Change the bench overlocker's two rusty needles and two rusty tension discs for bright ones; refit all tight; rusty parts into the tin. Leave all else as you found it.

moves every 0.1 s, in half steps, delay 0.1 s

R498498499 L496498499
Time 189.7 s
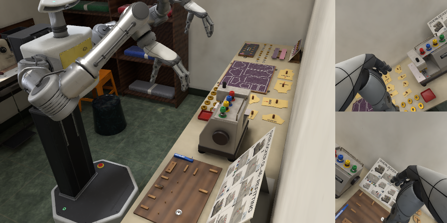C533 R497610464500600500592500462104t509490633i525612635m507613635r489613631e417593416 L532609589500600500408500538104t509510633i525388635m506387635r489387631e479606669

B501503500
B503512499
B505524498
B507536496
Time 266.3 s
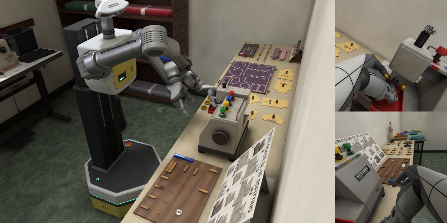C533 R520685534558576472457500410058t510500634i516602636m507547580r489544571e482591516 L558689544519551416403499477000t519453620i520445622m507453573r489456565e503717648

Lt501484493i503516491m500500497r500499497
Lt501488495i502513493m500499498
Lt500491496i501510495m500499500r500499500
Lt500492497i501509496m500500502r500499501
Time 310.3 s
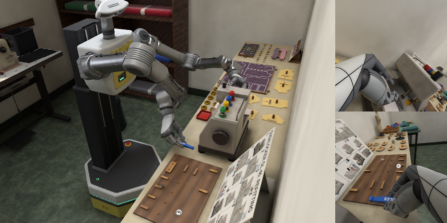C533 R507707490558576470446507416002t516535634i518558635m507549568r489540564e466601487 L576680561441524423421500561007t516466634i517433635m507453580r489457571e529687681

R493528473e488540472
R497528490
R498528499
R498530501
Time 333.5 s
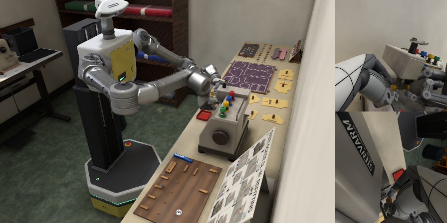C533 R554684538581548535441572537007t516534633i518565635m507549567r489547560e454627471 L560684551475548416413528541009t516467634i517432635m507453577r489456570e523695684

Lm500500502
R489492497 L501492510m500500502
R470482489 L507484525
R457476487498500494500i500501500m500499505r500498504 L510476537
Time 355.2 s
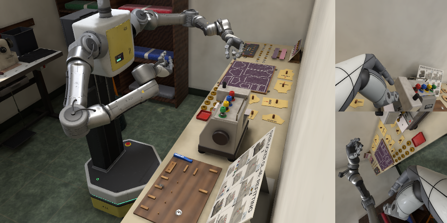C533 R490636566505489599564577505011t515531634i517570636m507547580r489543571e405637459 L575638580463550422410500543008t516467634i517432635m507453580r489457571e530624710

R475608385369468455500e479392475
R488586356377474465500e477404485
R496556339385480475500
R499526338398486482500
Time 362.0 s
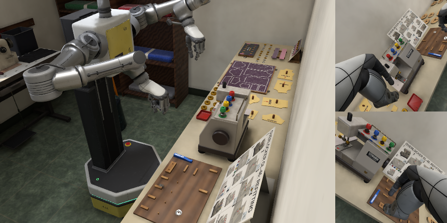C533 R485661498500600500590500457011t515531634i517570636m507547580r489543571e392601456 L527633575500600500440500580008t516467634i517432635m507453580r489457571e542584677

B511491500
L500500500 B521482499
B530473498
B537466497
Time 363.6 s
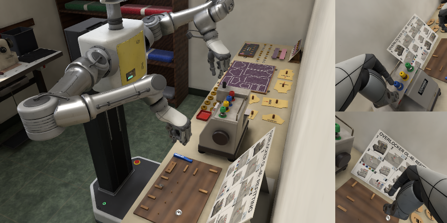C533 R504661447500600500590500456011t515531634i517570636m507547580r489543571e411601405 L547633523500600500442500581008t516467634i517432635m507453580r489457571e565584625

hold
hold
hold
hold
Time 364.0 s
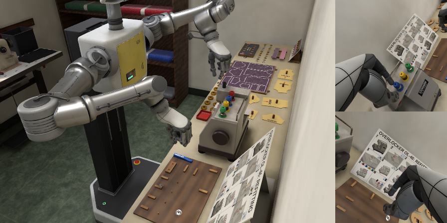C533 R504661446500600500590500456011t515531634i517570636m507547580r489543571e411601405 L548633522500600500442500581008t516467634i517432635m507453580r489457571e565584624

hold
hold
Lt500502501i500496501m500500502
Lt498513503i500484503m499498517
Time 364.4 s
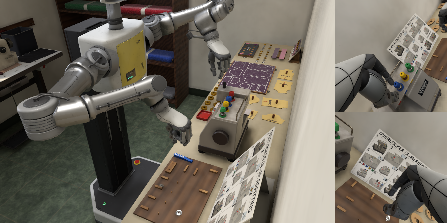C533 R504661446500600500590500456011t515531634i517570636m507547580r489543571e411601405 L548633522500600500442500581009t516467634i517431635m507453581r489457571e565584624

Lt495528502i502472502m499485538
Lt494537499i505465500m498453550
Lt495531496i505473497m500439537
Li507482497m501455516
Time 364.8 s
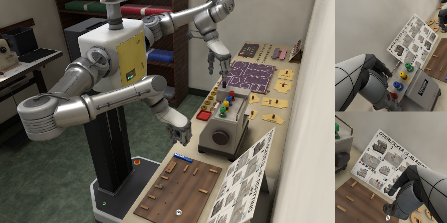C533 R504661446500600500590500456011t515531634i517570636m507547580r489543571e411601405 L547633522500600500442500581083t510503635i521395637m505414633r489457571e565584624

Lt499507498m502474502
hold
Li501500500
Lm500498500
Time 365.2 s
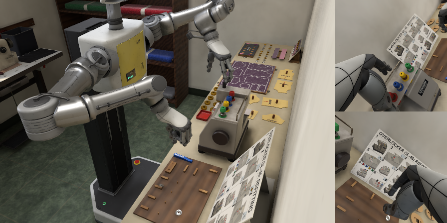C533 R504661446500600500590500456011t515531634i517570636m507547580r489543571e411601405 L547633522500600500442500581104t509510633i526388635m507388635r489457571e565584624

Rt500498501i500503501m500500502
Rt498488503i500515503m499502517
Rt495473502i504530502m497521542
Rt494465498i504533499m497550550
Rt495470496i508528496m500560537
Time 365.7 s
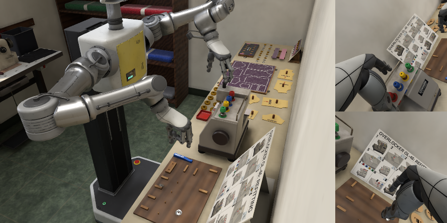C533 R504661446500600500590500456057t511508637i519597638m504564621r489543571e411601405 L547633522500600500442500581104t509510633i526388635m507388635r489457571e565584624

Rm502543514
Rm503524502
hold
hold
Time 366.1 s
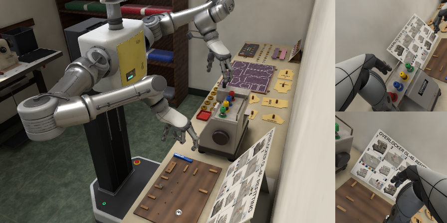C533 R504661446500600500590500456104t509490633i525612635m507612635r489543571e411601405 L547633522500600500442500581104t509510633i526388635m507388635r489457571e565584624

R509490518t500503501i501498501m500499500 L520516505t500497501i500502501m500501500
R520480536t501507501i500493501m500495500 L543534507t501494501i500505501m500504500
R529476544t502510501i500489501m500491500 L558546509500498500500t501491501i500508501m500508500
R529476546498498501500t502511500i500488500m500490500 L563548510t502490500i500509500m500510500
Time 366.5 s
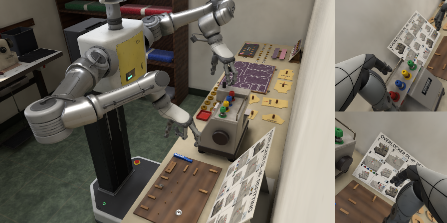C533 R508658452500600500590500456094t510497634i525605636m507608635r489543571e420604404 L555640523500600500441500581095t510504634i525396637m507391635r489457571e565589627

R527476546t502509500i500490500m500489500 L558544507t502491499m500511500
R527476545t501509500i500491500m500489500 L547538506t501491500m500511500
R526476543t502509500i500490500m500489500 L526522505t502491500i500503498m500511500
R527476545t502511500i500490500m500489500 Lt502490500i500506499m500511500
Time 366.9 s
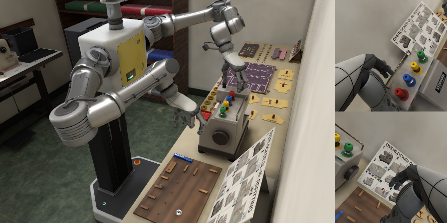C533 R514653461500600500590500456069t512508634i525593636m507594635r489543571e435607405 L566648524500600500441500581074t511493634i525401636m507405635r489457571e565594630

R524478543500498500500t502510500i500490500m500489500 Lt502489500i500509500m500511500
R521480540t502510500i500490500m500489500 L496498501500498500500t502490500i500510500m500511500
R513486524t501509500i500489500m500489500 Lt502490500i500511500m500511500
R505494509t501509500i500489500m500488500 Lt501491500i500511500m500511500
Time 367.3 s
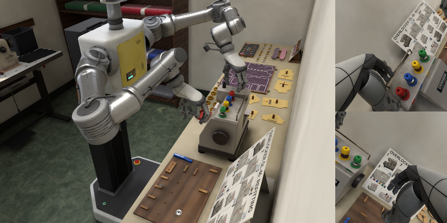C533 R519649468500600500590500457044t514520634i525580636m507580635r489543571e447607408 L566648524500600500440500580049t513480634i525413635m507419635r489457571e565594630

Rt502509500i500494500m500495500 Lt501491500i500511500m500505500
Rt500503500i500495500m500495500 Lt501493500i500511500m500505500
Rt501503500 Lt500499500i500501500
Rt500502499i500496499m500497499 Lt500490498i500504499m500509498r500500498
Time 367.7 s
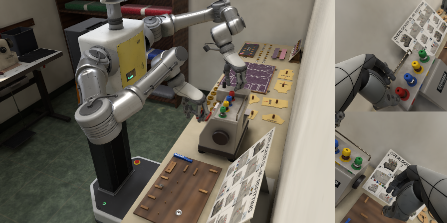C533 R519650468500600500590500457029t515527634i525572636m507573635r489543571e447607408 L566648524500600500440500580030t515472634i525425635m507426635r489457571e565594630

Rt501513497i499493498m500493498r500500498 L500498500t500500501i500502500m500502500r500500501
Rt500502500i500501500m500499500r500500501 Lt500498500i500502500m500501500r500500501
Rt500505499i500498499m500498499r500500499 Lt500489497i499507499m500504499r500500499
Rt499495502i501504501m500503501r500500501 Lt500501500i500501500m500499500r500499500
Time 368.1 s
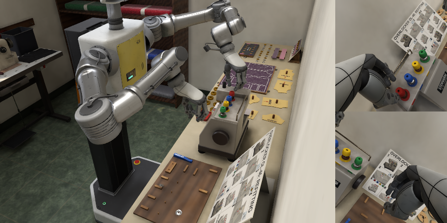C533 R519650468500600500590500457021t516533633i525570635m507569635r489543571e447607408 L566648524500600500440500580023t516468634i525427635m507430635r489457571e565594630

Li500502501r500500501
Li501499501m500496501r500500501
L498506501
L498520501
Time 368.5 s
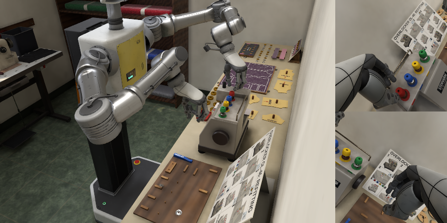C533 R519650468500600500590500457026t515530635i526571636m507571635r489543571e447607408 L566648523500600500440500580026t515470634i526429636m507429635r489457571e566594630

L496530501
L497532503
L497524503
L497510503
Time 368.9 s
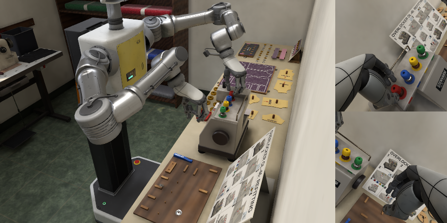C533 R519650468500600500590500457026t515530635i526571636m507571635r489543571e447607408 L566655524500600500440499580026t515470634i526429636m507428635r489457571e566598630

hold
L498498501
hold
Lt501496500i500504500m500503500
Lt501495500i500506500m500504500
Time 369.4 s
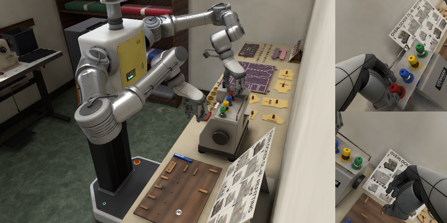C533 R519650468500600500590500457026t515530635i526571636m507571635r489543571e447607408 L566655524500600500440500580025t515470634i526429636m507429635r489457571e566598630

Lt501495500m500505500
Lt501496500i500506500m500505500
Lt500501500i500506500m500505500
Lt500499500i499502500m501500500
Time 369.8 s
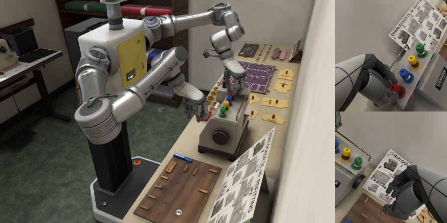C533 R519650468500600500590500457026t515530635i526571636m507571635r489543571e447607408 L566655524500600500440500580016t516467635i526435636m507434636r489457571e566598630

Lt501489497i499505498m500503498r500500499
Lt502479493i498509496m500507496r500500497
Lt503473490i498512495m499511495
Lt503475491r500500497
Lt502476491i497513495m499511495r500500497
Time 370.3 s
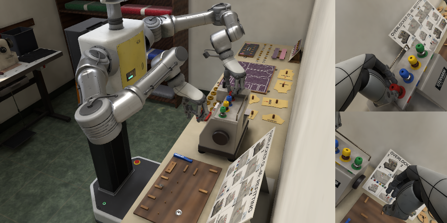C533 R519650468500600500590500457026t515530635i526571636m507571635r489543571e447607408 L566655524500600500440500580013t516464634i526436636m507435635r489456569e566598630

Lt502476491r500500497
L498498501500476500500t502476491r500500497
L498498501500434500500t502476491r500499497
L498498501500402500500t502476491m500510496r500499497
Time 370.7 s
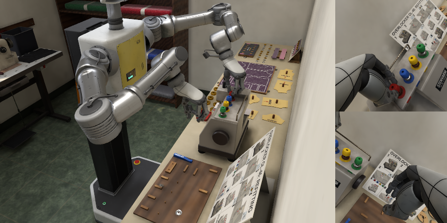C533 R519649469500600500590500457026t515530635i526571636m507571635r489543571e447607408 L565655524499600500430499571013t516464634i526436635m506435634r489456565e567597625

L500498500499390498500t502476491r500499497
L500498500501390498500t502476491e507484382
L498498501502390499500t502475491r500499498e496454379
L498498501502390499500t502475491e482428382
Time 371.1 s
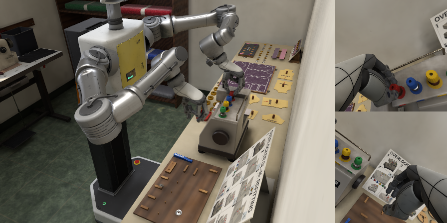C533 R519650468500600500590500457026t515530635i526571636m507571635r489543571e447607408 L565655524499600499400499500013t516465634i526436635m507436635r489455562e568592602

L498498501502390499500t502475491r500499499e472420389
L499498502502390499500t502475491r499499499e467430401
L501498502502390499500t502476490e464438412
L501498504502390499500t502476490e461444426
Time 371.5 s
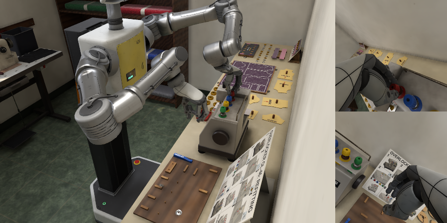C533 R519650468500600500590500457026t515530635i526571636m507571635r489543571e447607408 L565655523500600500432500427013t516464634i526436635m507435635r489454560e562576582

L499498504500390500500t502476491e469466440
L501496504498390501500t502476491e484490463
L501496504498390501500t502476491
L499496504500392500500t502476491
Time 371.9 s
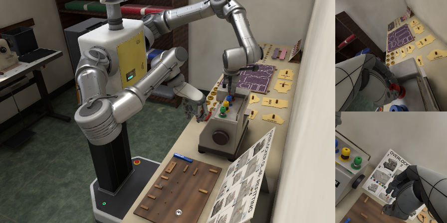C533 R519650468500600500590500457026t515530635i526571636m507571635r489543571e447607408 L565655523500600500508500400013t516464634i526436635m507435635r488454560e558573574

L499498504498392501500t501476491
L499498504498390501500t501476491e523532539
L499498504498390501500t501476491
L499498504498392501500t501476491
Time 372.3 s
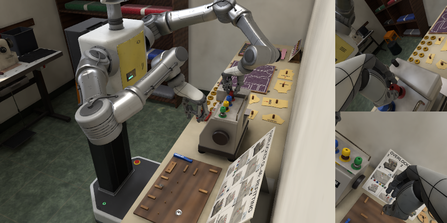C533 R519650468500600500590500457026t515530635i526571636m507571635r489543571e447607408 L566655523501600500578500438013t516464634i526436635m507435635r488454560e563579583

L499498504498392501500t501476491
L499498504498390501500t501476491
L497498505498390501500t501476491
L497498503496390501500t501476491
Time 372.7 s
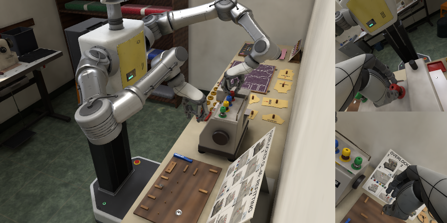C533 R519650468500600500590500457026t515530635i526571636m507571635r489543571e447607408 L566655523501600501599499514013t516464634i526436635m507435635r488454560e565579602

L497498503498390501500t501476491
L497498503498390499500t501476491
L497498503498392499500t501476491
L497498503496416501500t501476491
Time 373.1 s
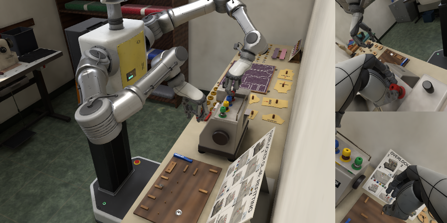C533 R519650468500600500590500457026t515530635i526571636m507571635r489543571e447608408 L566655523500600501557499582013t516464634i526436635m507435635r488454560e562572621

L496496501498458501500t501476491
Lt501476491
Lt501476491
Lt501476491
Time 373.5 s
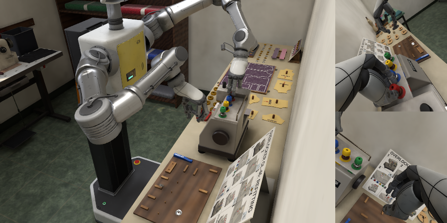C533 R519650468500600500590500457026t515530635i526571636m507571635r489543571e447608408 L566655524500600500531500595013t516464634i526436635m507435635r488454560e560569623

Lt500488496i499506498m500505498
Lt500501500i500501500m500501500
Li500499500m500499500
L499498502
L499498502t500500499i500499500m500499500
Li500499500m500499500
Lt499504500i500495500m500495500r500500501
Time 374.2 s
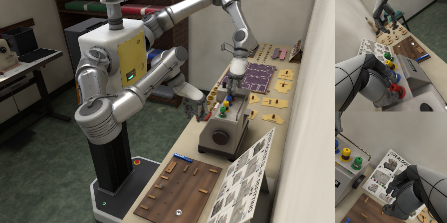C533 R519650468500600500590500457026t515530635i526571636m507571635r489543571e447607408 L566655524500600500532500595017t516467633i526434636m507434635r488454560e560569623

Lt499505501i499493500m500494500r500502505
Lt499503501i499495500m500494500r501503507
Lm500498500r501503507
L498498501500524500500r501501506
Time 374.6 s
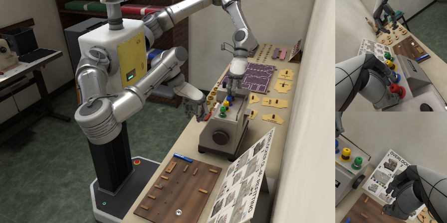C533 R519650468500600500590500457026t515530635i526571636m507571635r489543571e447608408 L566655524500600500532500595027t515471634i525428636m507427635r489457567e560569623

L498494501500568500500i500501500r500500504
L501490502500598500500e525546441
L501488502500608500500r500500502e522536419
L498490499500610500500r500500501e517530402
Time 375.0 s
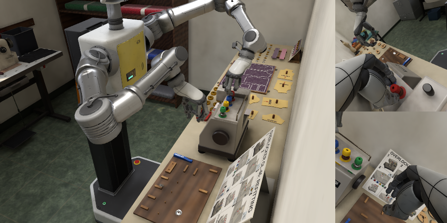C533 R519650468500600500590500457026t515530635i526571636m507571635r489543571e447608408 L566653524501600499582500558026t515471634i525429636m507428635r489457571e564577613

L496494499502610499500e510526392
L496498501502610499500
L496498501502610499500
L498498501504608499500e485502398
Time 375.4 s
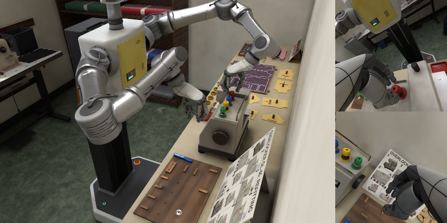C533 R519650468500600500590500457026t515530635i526571636m507571635r489543571e447607408 L566653523500600498598500479026t515471634i525429636m507428635r489457571e565581593

L498498501504610499500
L496496501501610498500
L497496503501608498500
L499496502501608498500e472460450
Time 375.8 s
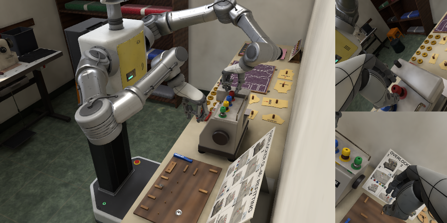C533 R519650468500600500590500457026t515530635i526571636m507571635r489543571e447607408 L565653523500600499552499415026t515471634i525429636m507428635r489457571e561577579

L499498504501610498500e466442458
L499498504501610498500
L499498504501610498500
L501496504501610498500e485456512
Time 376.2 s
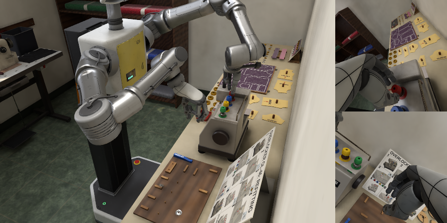C533 R519650468500600500590500457026t515530635i526571636m507571635r489543571e447607408 L565653523499600499473499404026t515471634i525429636m507428635r489457571e556566575

L501496504499610498500
L499498502499610498500
L497498503499610498500e507482562
L499498502500608500500
